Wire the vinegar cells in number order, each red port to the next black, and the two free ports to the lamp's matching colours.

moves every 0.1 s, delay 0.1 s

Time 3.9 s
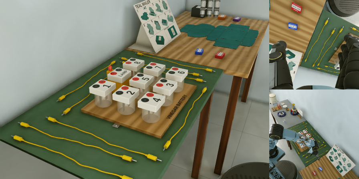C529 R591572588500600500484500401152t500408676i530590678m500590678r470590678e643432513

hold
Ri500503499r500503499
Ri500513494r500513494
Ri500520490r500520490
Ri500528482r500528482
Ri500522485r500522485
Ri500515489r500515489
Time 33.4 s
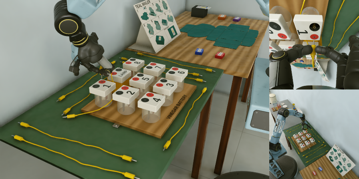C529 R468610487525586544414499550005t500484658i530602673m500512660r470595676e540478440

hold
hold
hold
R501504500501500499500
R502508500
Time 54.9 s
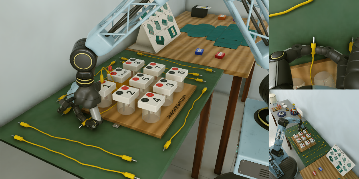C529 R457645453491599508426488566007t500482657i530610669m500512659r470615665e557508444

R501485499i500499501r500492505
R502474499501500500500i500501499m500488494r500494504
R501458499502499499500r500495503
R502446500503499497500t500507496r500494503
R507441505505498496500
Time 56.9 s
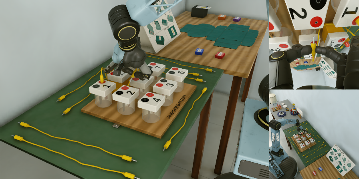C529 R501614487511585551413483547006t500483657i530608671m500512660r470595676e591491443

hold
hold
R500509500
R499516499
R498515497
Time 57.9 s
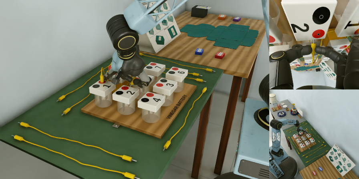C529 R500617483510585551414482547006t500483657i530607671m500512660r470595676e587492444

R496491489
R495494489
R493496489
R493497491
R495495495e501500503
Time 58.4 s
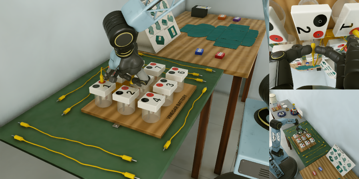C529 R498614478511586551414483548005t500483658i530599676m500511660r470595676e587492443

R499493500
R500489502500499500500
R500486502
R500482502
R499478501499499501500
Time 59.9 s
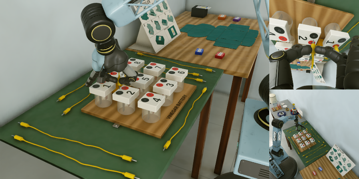C529 R487609466516587547405500532005t500483658i530608671m500511660r470595676e578496441

R501500500
hold
hold
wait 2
R501501500
hold
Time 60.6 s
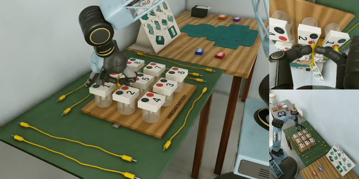C529 R487609466516587547405500531005t500483658i530608671m500511660r470595676e578496441

hold
hold
R500504501
R500508501501500501500
R500509501e496502503
R500508501
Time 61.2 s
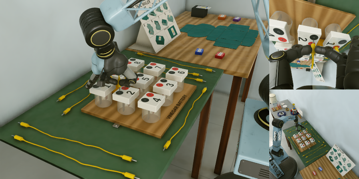C529 R487612466515586548405499531005t500483658i530608671m500511660r470595676e577496442

R500507502
R500506500
R500504500
hold
hold
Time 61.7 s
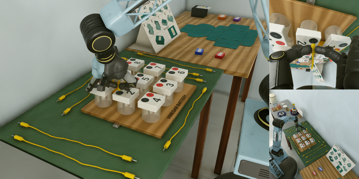C529 R487615466515586548405499531005t500483658i530608671m500511660r470595676e576497442

Rt500511494i500501499m500484490r500502499
Rt500517490i500502498m500475483r500503498
R501503500t500520487i500501499m500471478r500502499
R501506500m500470477r500501500
R500508500t500520487r500499501
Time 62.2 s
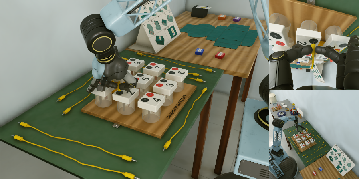C529 R487615466515586548405499531005t500483658i530604673m500512660r470597675e576497442

R500510501r500498501
R500509501i500504498
R500511501
R500510501
hold
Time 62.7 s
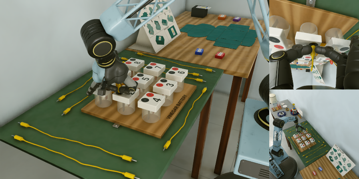C529 R487619466515586548405499531005t500483658i530607671m500511660r470595676e574497442

Rt500521486i500499500m500470478
hold
Ri500498501
Ri500495503
Rt500516490i500496502m500476484
R500498501497500501500t500506497i500499500m500491496
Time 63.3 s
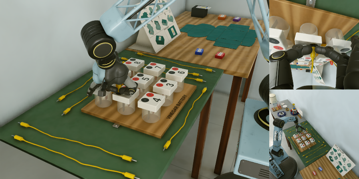C529 R487619467515586548405499531005t500483658i530605672m500512660r470595676e574498442

R501494502493500502500t500499500i500503498m500499500
R501489503488500504500m500501500
R502484504486500505500t500498500
R502483505485501505500t500498500m500502499
R501485504486500504500t500496499m500503499
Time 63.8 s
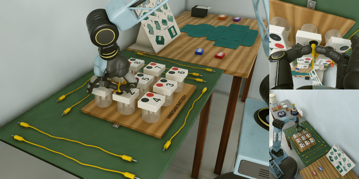C529 R488615467510594533405499531008t500482659i530605671m500513661r470595676e583494447

R500491502491500503500t500495499i500507496m500506499r500510495
Rt500497500i500513491m500505500r500519490
Rt500499500i500513490r500523486
Rt500501500i500510492
Rt500504500i500509492m500498500r500512490
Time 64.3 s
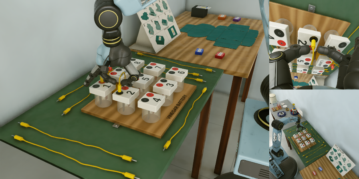C529 R488612468507597523405500532017t500478658i530617663m500518660r470615665e586493448

R500499501t500506500i500506495m500495500
R501499501r500508493
Rt500504500m500495500
Rt500503500m500495500
Rt500503500m500495500
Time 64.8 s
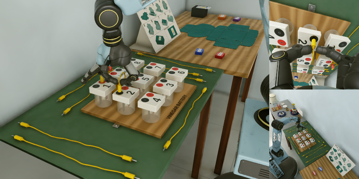C529 R488612468507597523405500532006t500484658i530625657m500513660r470622659e586493448

Rt500504500m500495500
Rt500504500m500495500
Rt500500499m500499500
R500504501t500503498i500498502m500494497r500501499
R500507501i500496504r500499500
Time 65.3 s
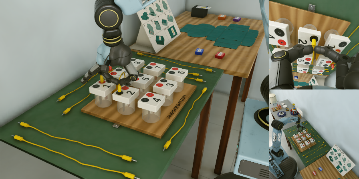C529 R488612468507597523405500532000t500486658i530624657m500509660r470623659e586493449

R500509501t500504498i500495504m500494497r500499501
R501511501m500493497r500499501
R501513501t500505498m500492497
R501515501i500496503m500491497r500499500
hold
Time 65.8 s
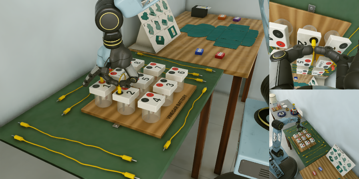C529 R488614468507597523405499531001t500486656i530619662m500510659r470620661e585493449

Rt500506499i500496504m500489497r500499501
Ri500497503m500489496r500495503
Rt500507498i500497502m500488496r500494504
Ri500499500r500497502
R501509502t500504499i500503497m500493497r500503498
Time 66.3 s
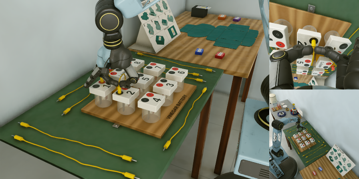C529 R488614468507597523405499531001t500486656i530614666m500510658r470614665e585493449

R501507502t500497501i500509493m500502500r500508494
R501505502t500493502i500510492m500509502r500509493
R501503502t500492502m500511502
R501501502t500491503m500511503
R500498501m500505501
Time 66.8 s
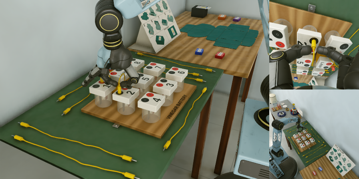C529 R488615468507597523405500532014t500481657i530624658m500518660r470624658e585493449

R500495499t500498501m500501500
R500492498m500499500
R502484496
R506475493
R516468490
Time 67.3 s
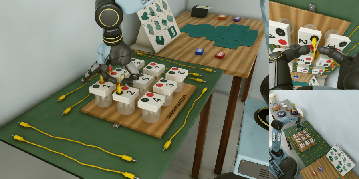C529 R488609467507597523405500532020t500477658i530624657m500520660r470624657e587492448

R521466488500501500500
R507466488499507500500
R483472487498514501500
R460494486498521501500
R450514483498526502500
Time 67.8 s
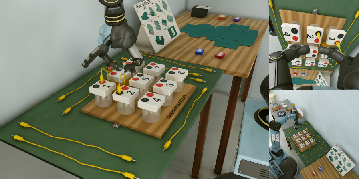C529 R489593461508598520410498544020t500477658i530624657m500520660r470624657e595490447

R444526482498528503500
R444527481498528505500
R445527481498529506500
R444527481499529506500
R444527481500529505500
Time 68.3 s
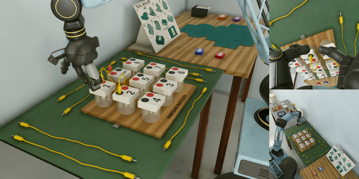C529 R461606451510599512444496582020t500477658i530624657m500520660r470624657e567501445

R444527481500528505500
R444527481501528506500e454536490
R445527481501528506500e456539493
R446526481501528506500e456542496
R447526481502527505500e457546495
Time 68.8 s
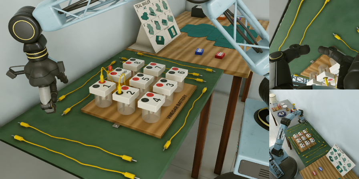C529 R433619440508599509492491599020t500477658i530624657m500520660r470624657e542520440

R451524482502525505500e460547494
R455523483502522504500e464548494
R460520487502520504500e467548498
R466517488502517503500e472546499
R475513492502513503500e479538499
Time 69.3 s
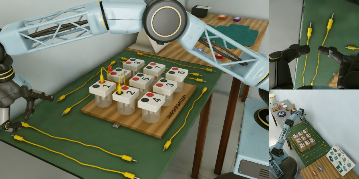C529 R408631431506599511536488593020t500477658i530624657m500520660r470624657e518550437

R487506496e489519499
hold
hold
hold
R500509502500501500500
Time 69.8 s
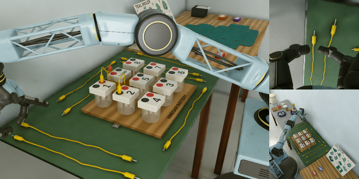C529 R404632430505599511541488590020t500477658i530624657m500520660r470624657e515555437

R500518504
R499526505
R500525504500501500500
R501521503
R501516502
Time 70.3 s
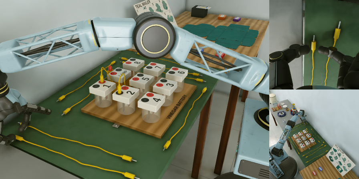C529 R404642432505599511543487590020t500477658i530624657m500520660r470624657e514557437

R501508501
hold
hold
Rt500501500m500498500
R500501501t500504500m500495500
hold
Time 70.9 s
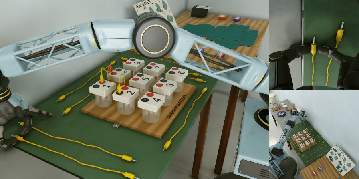C529 R404645432505599511543488590017t500478657i530624657m500518660r470624657e514558438

Rt500504500m500495500
Rt500503501m500495500
Rt500503501m500495500
Rt500503501m500495500
Rt500500499m500497498
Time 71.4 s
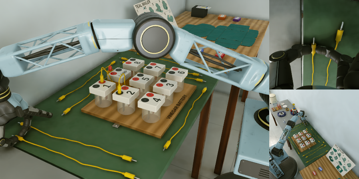C529 R404645432505599511543488590007t500483658i530624657m500513661r470624657e514558438

Rt500503497i500494505m500492495r500496503
Rt500504497i500493506m500491494r500493506
Rt500501499i500493506m500496498r500493506
R500498500i500492506m500497498r500492506
R500495500i500495504r500496503
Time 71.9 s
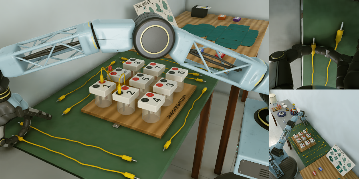C529 R404645432505599511543487590006t500482657i530617664m500512660r470617664e514558438

R501485500t500503499m500496498
R503473501500501500500i500498501r500498501
R511458506500503500500m500495498r500497502
R519448512500504500500t500504498i500498501r500496502
R524442517499505500500t500505498i500497502m500493497r500496503
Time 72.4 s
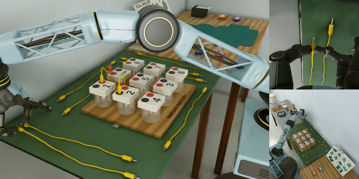C529 R409629434505599511546487588006t500483657i530612667m500511660r470612667e519548439

R525442518499506500500i500495503r500495503
R526443518500506499500t500506497i500494504m500491496r500495503
R527444518500506499500t500507497i500494503r500495503e525467511
R532450522500508498500i500495503m500489495r500495503e528467513
R539459527500511498500t500508496i500495503m500488494r500495503
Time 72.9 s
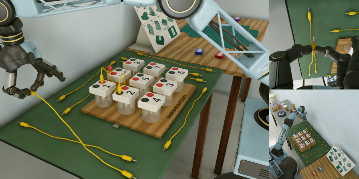C529 R423600445507599510556488582005t500483658i530604671m500512660r470605671e534528445

R546473530499514497500i500496503m500487493r500495503
R551487534498517496500t500509495i500495503m500486492r500495502
R554497537497518495500t500510495i500495502r500495502
R555499536497518495500r500495502
R555500535497518496500i500497501
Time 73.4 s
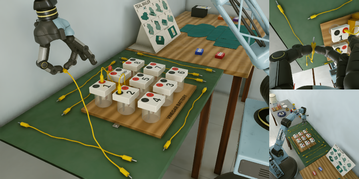C529 R449593462514599503576487563005t500483658i530597675m500511661r470598675e554509452

R555501536497518496500
R555500536497518496500i500498501r500498501
R554500536496519496500
R555500536496519497500
R555500537496518497500
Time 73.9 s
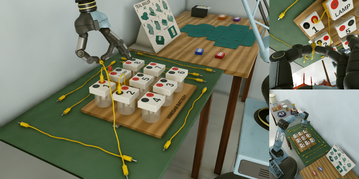C529 R478593480518598492593486535005t500483659i530596676m500512661r470595676e574498457

R555500536496518497500
R554500536496518497500
R555500536496518498500
R555500536496518498500
R555500535496518498500
